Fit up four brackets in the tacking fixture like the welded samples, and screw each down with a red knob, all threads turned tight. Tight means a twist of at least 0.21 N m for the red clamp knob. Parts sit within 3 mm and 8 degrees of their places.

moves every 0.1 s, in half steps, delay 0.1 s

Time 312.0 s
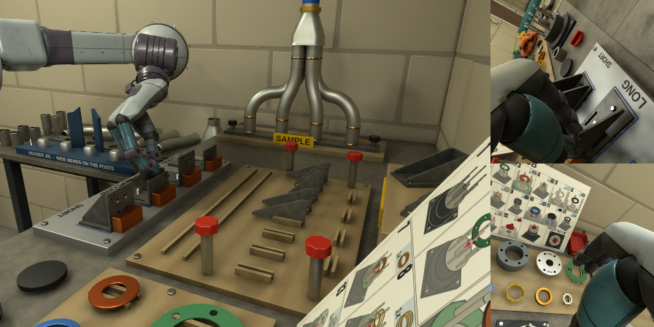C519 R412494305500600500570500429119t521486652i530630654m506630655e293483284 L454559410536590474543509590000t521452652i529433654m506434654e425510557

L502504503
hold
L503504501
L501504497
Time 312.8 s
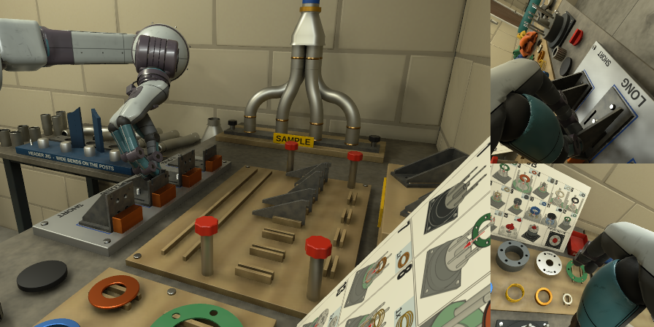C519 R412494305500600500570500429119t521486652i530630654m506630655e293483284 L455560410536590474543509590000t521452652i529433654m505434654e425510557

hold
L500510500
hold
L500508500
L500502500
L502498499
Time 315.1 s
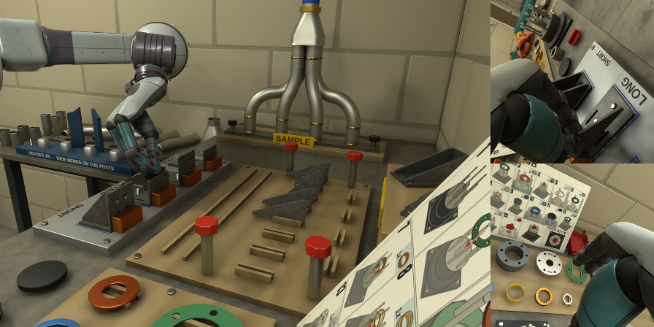C519 R412494305500600500570500429119t521486652i530630654m506630655e293483284 L454558410538589475544506589000t521452652i529433654m505434654e425510556

L500500500500498504500
L500506500
L500504500501500502500
hold
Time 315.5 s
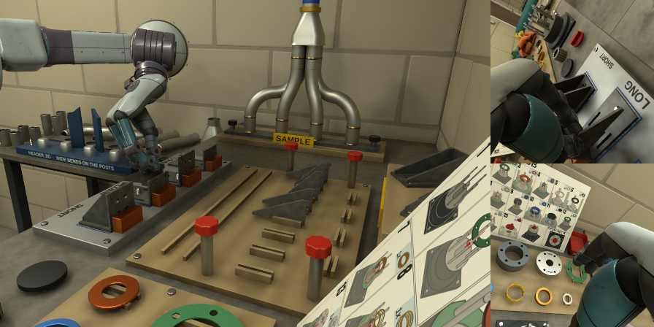C519 R412494305500600500570500429119t521486652i530630654m506630655e293483284 L454557410537590475544507590000t521452652i529433654m505434654e426510556

hold
hold
L501504502
L503506501502500499500
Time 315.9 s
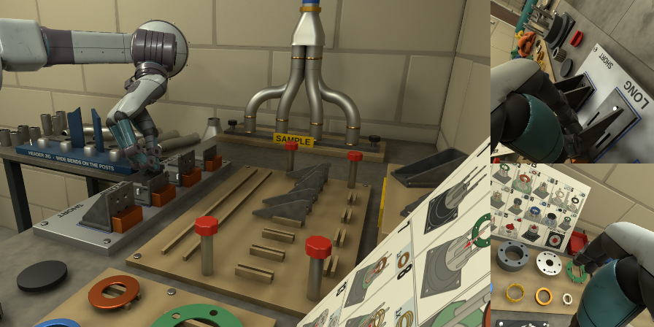C519 R412494305500600500570500429119t521486652i530630654m506630655e293483284 L454557410536590475544507590000t521452652i529433654m505434654e426510556

L503508501
L502506499
L498506497
L497504495
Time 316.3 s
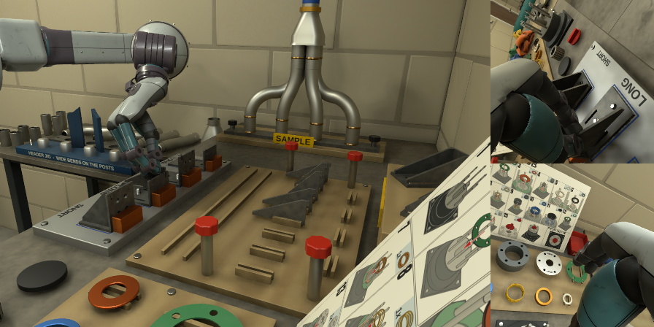C519 R412494305500600500570500429119t521486652i530630654m506630655e293483284 L454559410537590476544506590000t521452652i529433654m505434654e426510556

hold
L502500499t501479492
L501502502
L502504503
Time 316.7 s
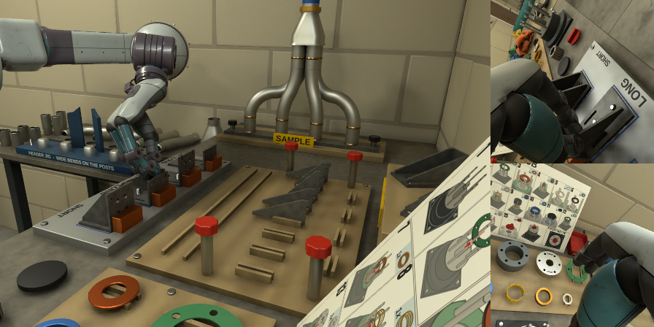C519 R412494305500600500570500429119t521486652i530630654m506630655e293483284 L454559410537590476543506590000t521452652i529433654m505434654e426510555

L503504501
L502504499
hold
L499504498
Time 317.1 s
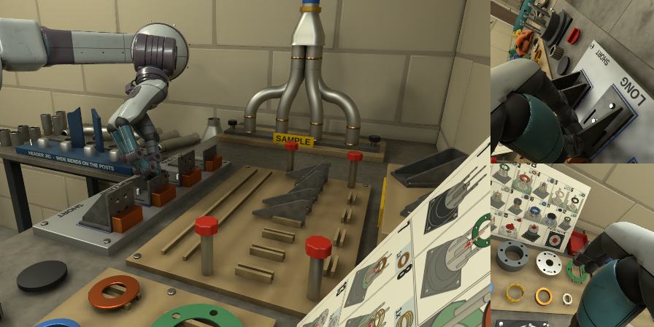C519 R412494305500600500570500429119t521486652i530630654m506630655e293483284 L454560410537590476544506590000t521452652i529433654m505434654e426510555

L500508500
L500510500
L501510502
hold
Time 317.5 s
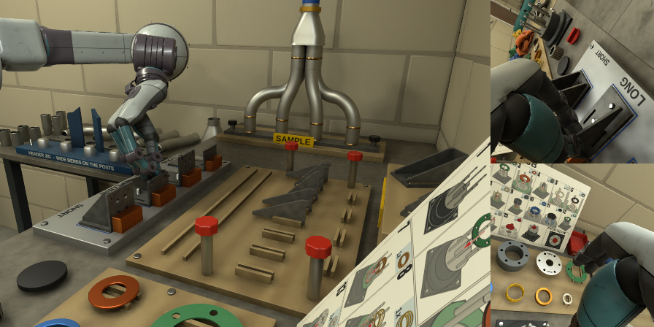C519 R412494305500600500570500429119t521486652i530630654m506630655e293483284 L454560410537590476544507590000t521452652i529433654m505434654e426510556

hold
L500504500
L502498499
L500498500500500496500
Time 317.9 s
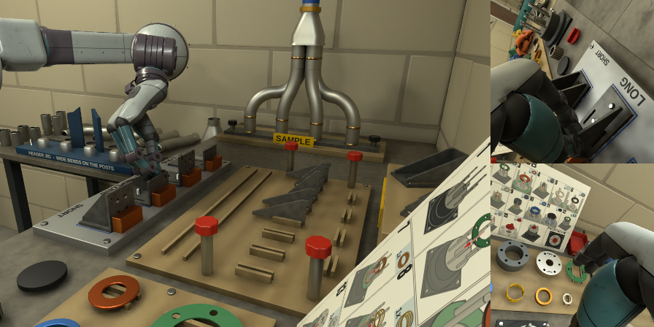C519 R412494305500600500570500429119t521486652i530630654m506630655e293483284 L454560410537590476544506590000t521452652i528433654m505434654e426510556

L498498501499502494500
L499500503
L501502502
L502504499
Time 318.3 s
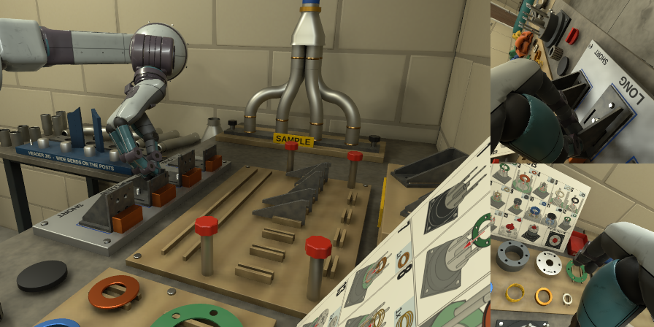C519 R412494305500600500570500429119t521486652i530630654m506630655e293483284 L454560410539589475545506589000t521452652i529433654m505434654e426510556

L501504497
L499506498
L500510500
hold
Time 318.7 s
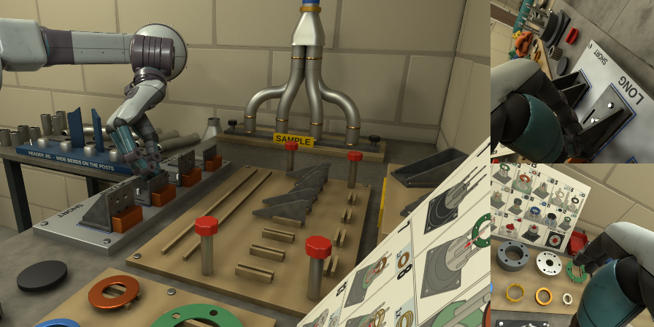C519 R412494305500600500570500429119t521486652i530630654m506630655e293483284 L454560410539589475545506589000t521452652i529433654m505434654e426510556

L502510499
hold
hold
L502500499
L502492499
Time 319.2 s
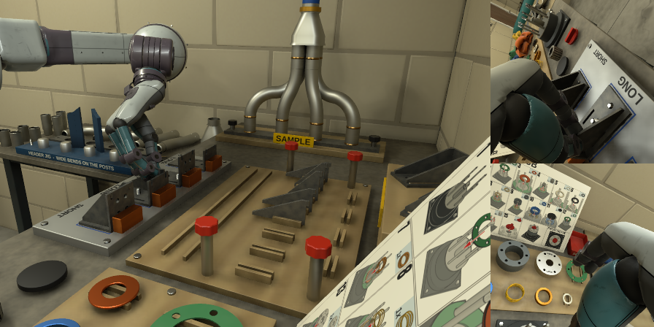C519 R412494305500600500570500429119t521486652i530630654m506630655e293483284 L454560410539588475545506589000t521452652i529433654m505434654e425510556

L502484499
L500480500
L498486501499498503500
hold
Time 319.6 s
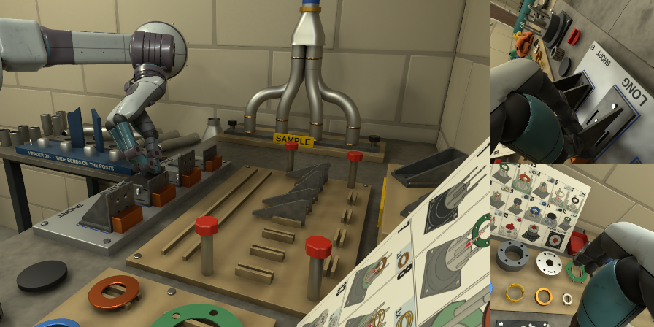C519 R412494305500600500570500429119t521486652i530630654m506630655e293483284 L454558410539589475544506589000t521452652i529433654m505434654e426510556

L500502500500498504500
L500504500
hold
hold
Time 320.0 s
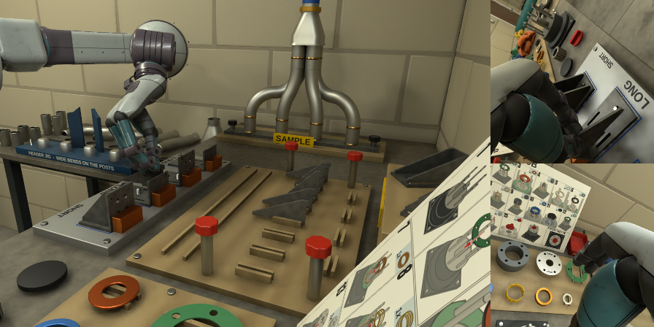C519 R412494305500600500570500429119t521486652i530630654m506630655e293483284 L454558410537590476543507590000t521452652i529433654m505434654e426510556

hold
L501502502503500501500
L504506502503502501500
L504508502
L503508501
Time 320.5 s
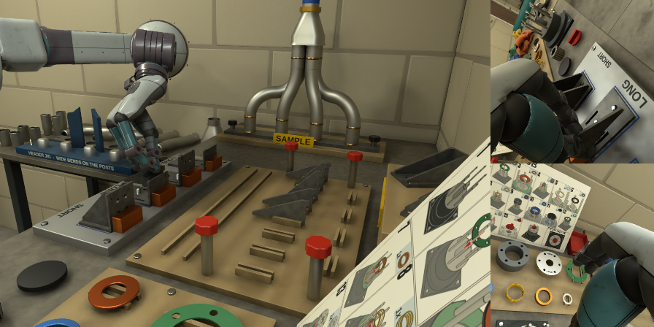C519 R412494305500600500570500429119t521486652i530630654m506630655e293483284 L454558411536590476544506590000t521452652i529433654m505434654e426510556

L501504497
L500504496
hold
hold
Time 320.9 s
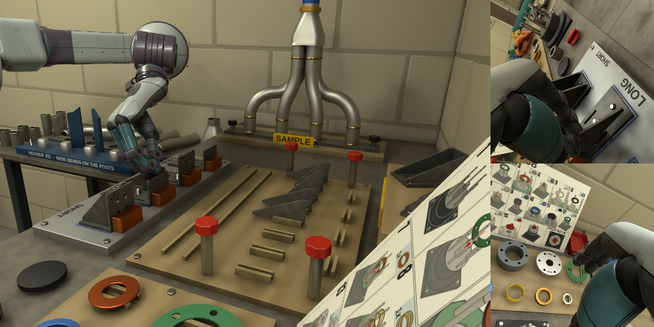C519 R412494305500600500570500429119t521486652i530630654m506630655e293483284 L454559410536590476544506590000t521452652i529433654m505434654e426510555

L503506501
L503508501
L503510501
L504510500
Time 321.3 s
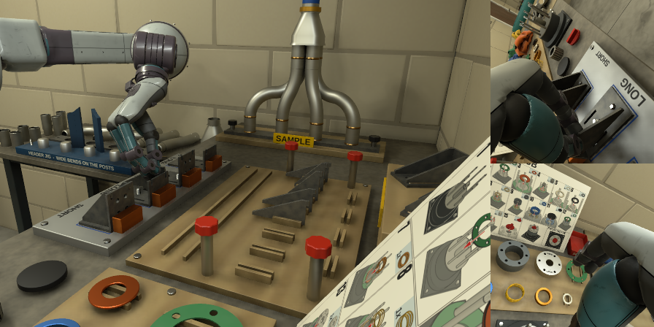C519 R412494305500600500570500429119t521486652i530630654m506630655e293483284 L454559410537590476544506590000t521452652i529433654m505434654e426510556

L503510498t500480492
L503512498
L503514498
L504516500
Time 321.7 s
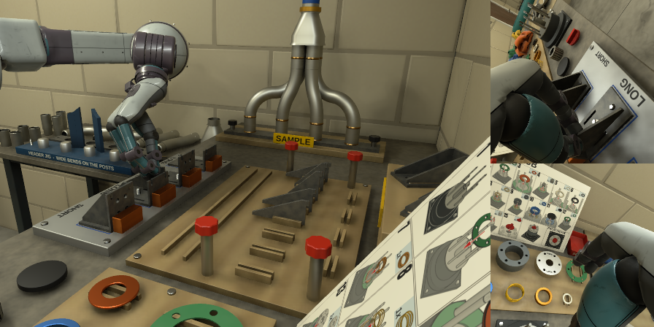C519 R412494305500600500570500429119t521486652i530630654m506630655e293483284 L454559410537590476544506590000t521452652i529433654m505434653e426510556

L504516500
hold
hold
L503506498
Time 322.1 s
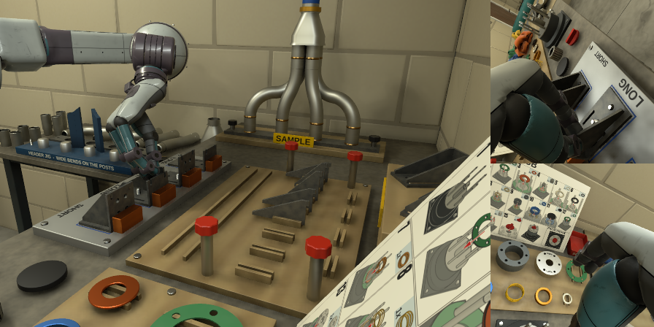C519 R412493305500600500570500429119t521486652i530630654m506630655e293483284 L454560410537590476544506590000t521452652i529433654m505434653e426510556

L502498499
L505498497500500504500
L508500498501500509500
L506502499
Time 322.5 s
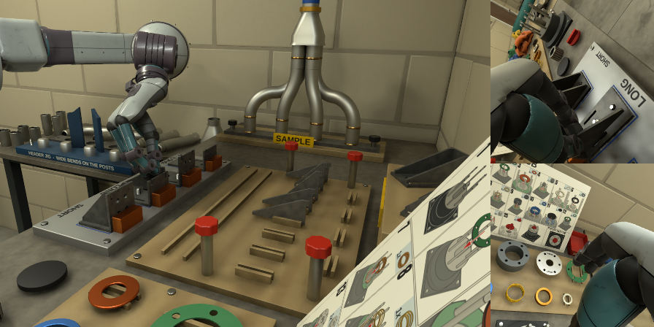C519 R412494305500600500570500429119t521486652i530630654m506630655e293483284 L454559410535591476544507590000t521452652i529433654m505434654e426510555

L504506500
L502508499
L501508497
L502514496
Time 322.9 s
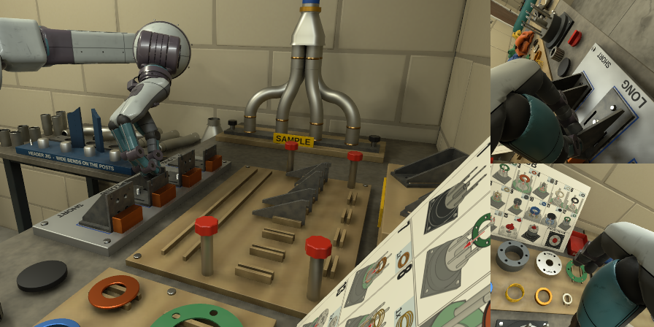C519 R412494305500600500570500429119t521486652i530630654m506630655e293483284 L454559410533591476544507590000t521452652i529433654m505434654e427510555

L503518498
L504518500
hold
hold
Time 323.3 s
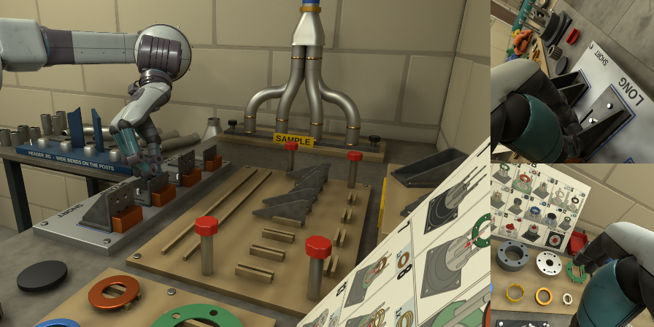C519 R412494305500600500570500429119t521486652i530630654m506630655e293483284 L455561410533591477544507590000t520452652i529434654m505434654e427510555

hold
L500504500t501484495i501510497m501507497
Lt500495499i500503499m500502499
Lt500501500i499500500m500499500
Li499499500
Lm500499500
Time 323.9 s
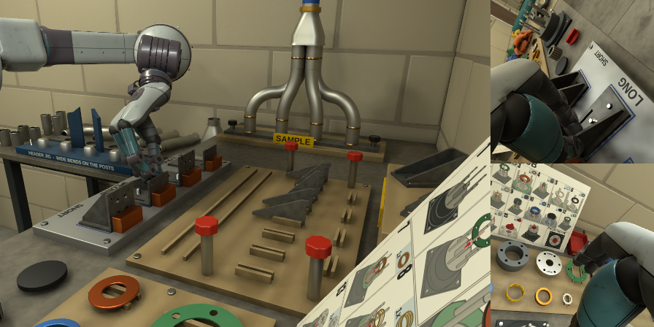C519 R412494305500600500570500429119t521486652i530630654m506630655e293483284 L455561410533591476544507590001t520454653i528432654m505433654e427510555

Lt500500499i500499500
Lt500503499i500497499m500497499
Lt501506500i501494499m500493500
Lt501506501i501494500m501493500
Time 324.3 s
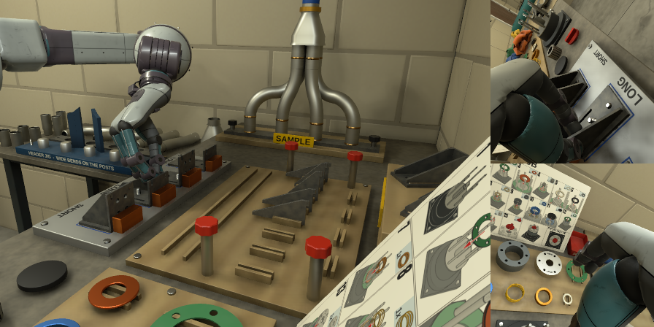C519 R412494305500600500570500429119t521486652i530630654m506630655e293483284 L455562410533591477544507590005t520456652i528430654m505430654e427510555

Lt501503501i501496501
L500494500t501500501
L502474499
L508452498
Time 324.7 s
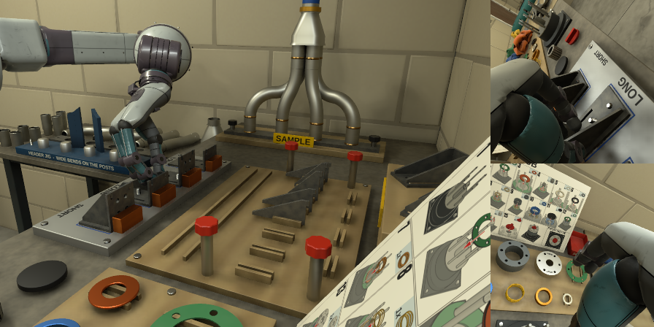C519 R412494305500600500570500429119t521486652i530630654m506630655e293483284 L455560410533591476544507590015t521460653i529425654m506424654e427510555

L528442488
L552448478499500498500
L578472467
L594498462498498497500
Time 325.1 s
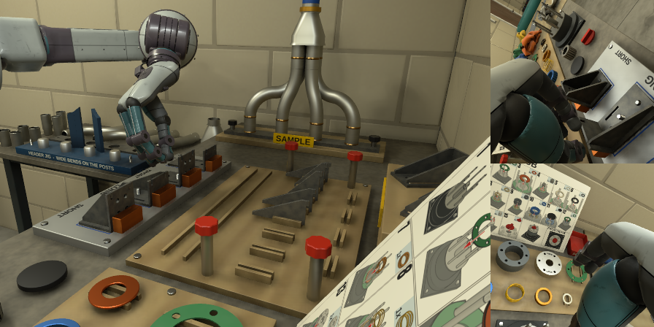C519 R412494305500600500570500429119t521486652i530630654m506630655e293483284 L462550407534591476544507590014t521459653i529425655m506424654e429508552

Re502500499 L600512460498498497500e539486448
L598514461497498495500e539490448
L597514460e538490447
L597510460497500495500e538488444
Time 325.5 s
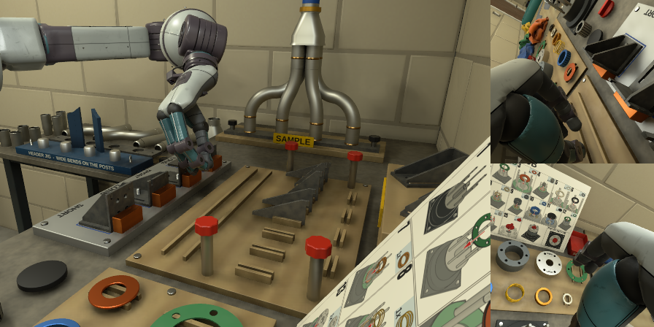C519 R412494305500600500570500429119t521486652i530630654m506630655e293483284 L482552399536590475543508590014t521459653i529425655m506424654e437504542

L597512460497500495500e538490439
L600514460499498494500e535492439
L600514460499498494500e532494434
L595516461e529498433
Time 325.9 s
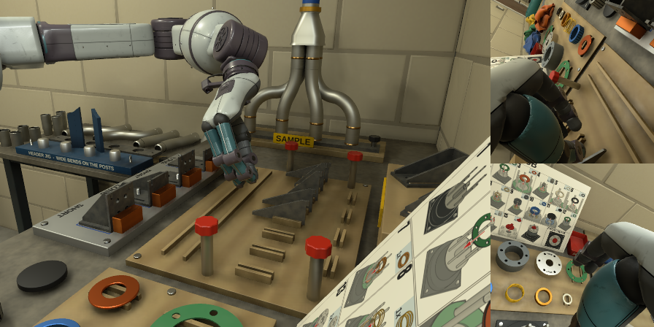C519 R412494305500600500570500429119t521486652i530630654m506630655e293483284 L502554391538589474543508590014t521459653i529425654m506424654e445502529

L581526467497498495500e526506442
L560538475
L533544489
L511538495
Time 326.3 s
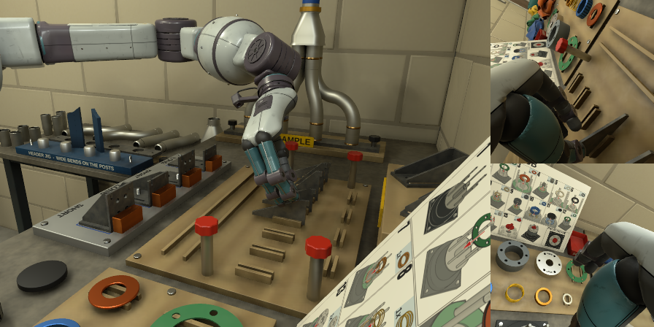C519 R412494305500600500570500429119t521486652i530630654m506630655e293483284 L517560384539588473543508590014t521459653i529425654m506424654e451503517

L501524502
hold
hold
hold
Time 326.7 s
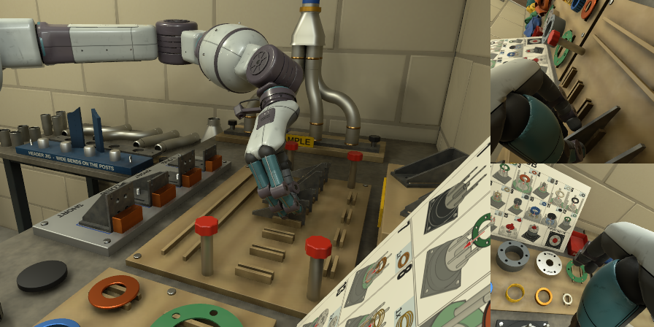C519 R412494305500600500570500429119t521486652i530630654m506630655e293483284 L518564384540588473543508590014t522459653i529425654m506424654e451504515

Lt500498500i500501500m500501500
L501500502498502501500t500495500i500505500m500504500
Lt500495500
Lt500495500i500505500m500504500
Lt500495500i500505500m500504500
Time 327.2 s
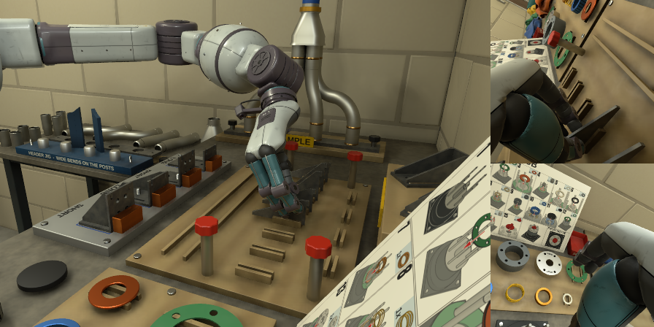C519 R412494305500600500570500429119t521486652i530630654m506630655e293483284 L518564384540587472543509590006t522455653i529429655m506428654e451504516

Lt500495500i500505500m500504500
Lt499500500i500501500m500504501
Lt500495499i500504499m500501500
Lt501485495i500510496m501503498
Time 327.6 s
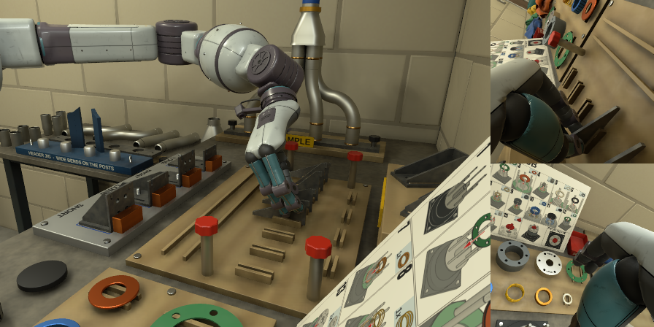C519 R412494305500600500570500429119t521486652i530630654m506630655e293483284 L518564384540587472543509590002t521454654i530432655m505432655e451504516

L500498500t503476491i500515494m501505496
L500486500t503474489i499517493m501507496
L499470498i499517493
L499458498m500508497
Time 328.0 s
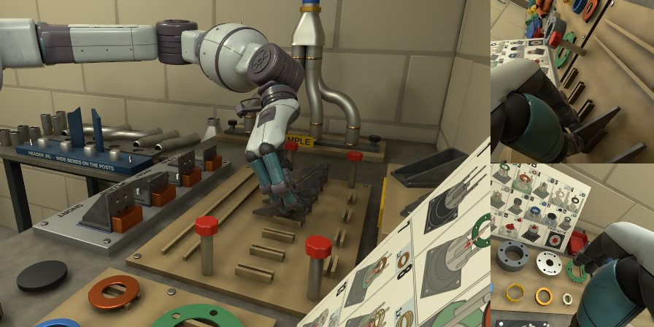C519 R412494305500600500570500429119t521486652i530630654m506630655e293483284 L518562384540587472543509590000t522451653i530433655m506431654e451504516

L498456501
L500470500
L500488500
hold
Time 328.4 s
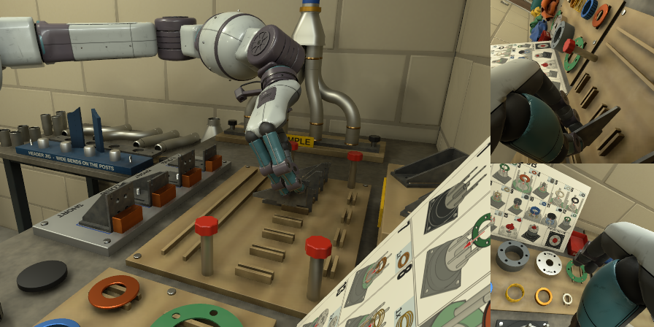C519 R412494305500600500570500429119t521486652i530630654m506630655e293483284 L518555384540587472543509590000t522451653i530433655m506432654e451502516

hold
L478494506
L449488512
L421484520
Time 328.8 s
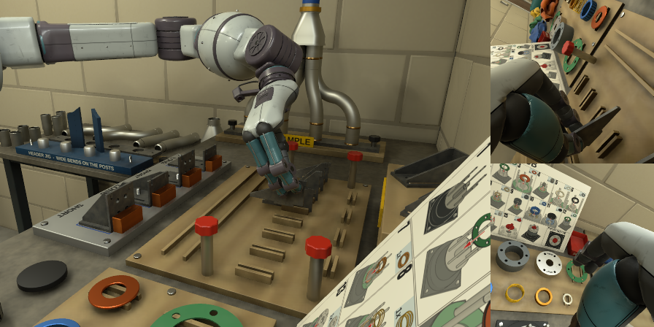C519 R413494305500600500570500429119t521486652i530630654m506630655e293483284 L515555385539588472543509590000t522451653i530433655m506432654e451502517

L405484525
L397486527
L396486526499498503500
L396488526
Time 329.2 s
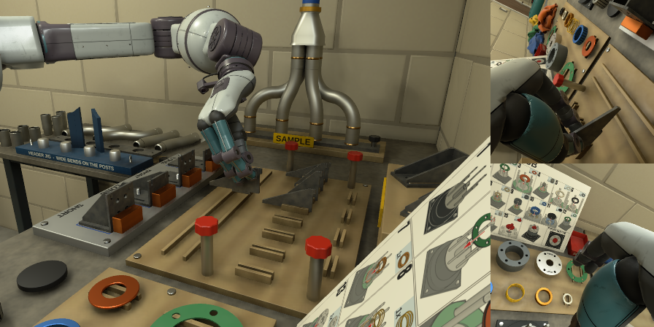C519 R412494305500600500570500429119t521486652i530630654m506630655e293483284 L496552390540587472543509590000t522451653i530433655m506432654e445501529

L396488526
L395486527
L395486527498500501500
L397486527
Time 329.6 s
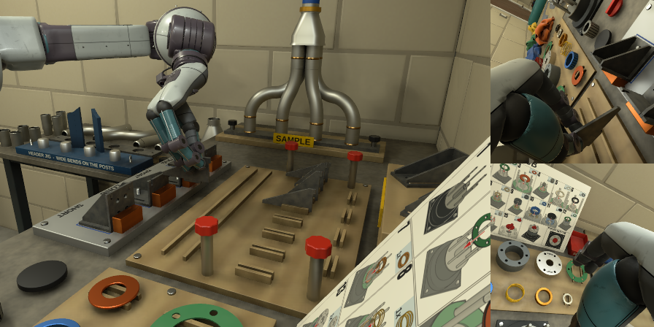C519 R412494305500600500570500429119t521486652i530630654m506630655e293483284 L475549395540587472542510590000t522451653i530433655m506432654e438503540

L399488526
L398492525499500503500
L406504522
L441532515
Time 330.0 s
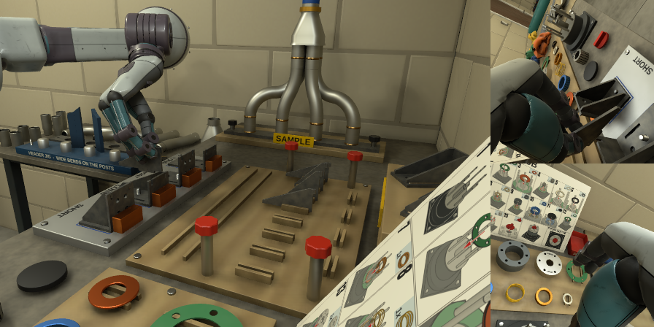C519 R412494305500600500570500429119t521486652i530630654m506630655e293483284 L454547400540587471542511590000t522451653i530433655m506432654e432506549

L479558504501500502500
L505562497t504476491m501508496
L510548494
L508524498
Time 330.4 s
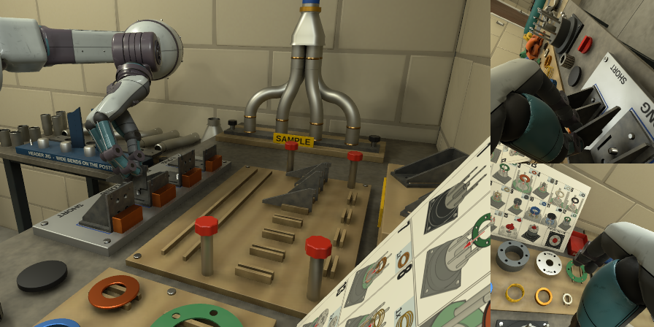C519 R412494305500600500570500429119t521486652i530630654m506630655e293483284 L449557401540587472541511590000t522451653i530433655m506432654e430509552

hold
hold
hold
L503502501
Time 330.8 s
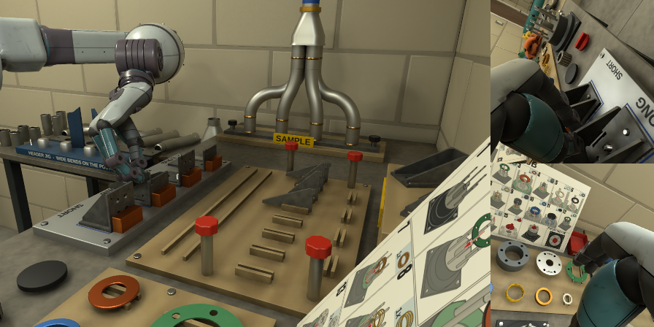C519 R412494305500600500570500429119t521486652i530630654m506630655e293483284 L450559401539587471542511590000t522451653i530433655m507432654e430509551

L504504500
L504506500
L502506499
L499504498
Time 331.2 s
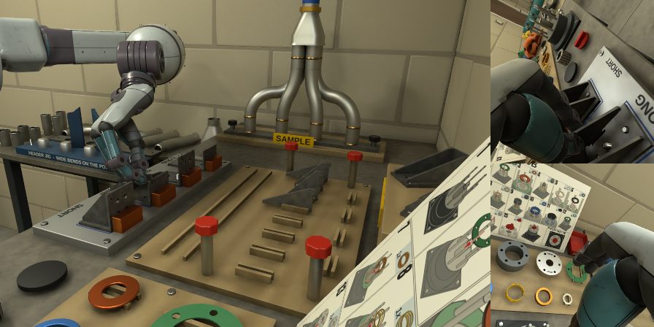C519 R412494305500600500570500429119t521486652i530630654m506630655e293483284 L451560401539587471542511590000t522451653i530433655m507432654e430509551

L498504497
hold
L500502500
L501502502
